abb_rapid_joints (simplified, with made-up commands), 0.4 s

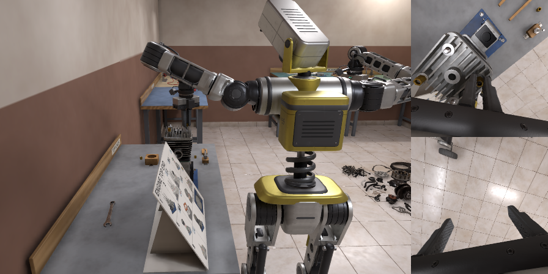R joints 93 68 -71 105 -83 110 -82, 400 -339 1141, 1 0 -100, 87 50 1, 100. L joints -19 117 7 111 -70 68 58, 371 398 1047, 1 0 -100, 57 -82 0, 12. Torso joints 479. Base. Camera -977 339 1431, 95 -2 -32, -2 -100 0
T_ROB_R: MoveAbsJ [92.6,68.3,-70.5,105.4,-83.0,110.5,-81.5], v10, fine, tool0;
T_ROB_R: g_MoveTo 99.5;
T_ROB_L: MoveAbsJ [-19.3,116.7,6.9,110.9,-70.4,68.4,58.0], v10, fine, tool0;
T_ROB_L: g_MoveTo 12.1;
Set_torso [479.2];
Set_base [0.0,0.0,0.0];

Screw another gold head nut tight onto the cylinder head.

T_ROB_L: MoveAbsJ [-20.9,112.7,11.2,110.9,-73.7,72.4,9.1], v50, fine, tool0;
T_ROB_L: g_MoveTo 0.1;
